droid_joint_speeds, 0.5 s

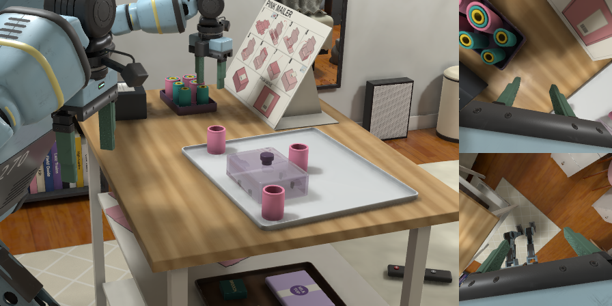R joints 138 53 -64 124 -58 115 -100, 360 -239 288, 0 0 -100, 0 -100 0, 110. L joints 131 114 -87 97 87 -101 50, 250 687 117, 0 1 -100, 92 -39 0, 60. Torso joints 327. Base. Camera 806 -1110 698, -25 89 -38, 96 28 2

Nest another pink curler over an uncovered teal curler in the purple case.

[0.00, 0.00, 0.00, 0.00, 0.00, 0.00, 0.00, 0.00, 0.00, -0.23, -0.05, 0.50, 0.12, 0.04, 0.16, 0.46, 0.000, 0.000, 0.000, 0.000]
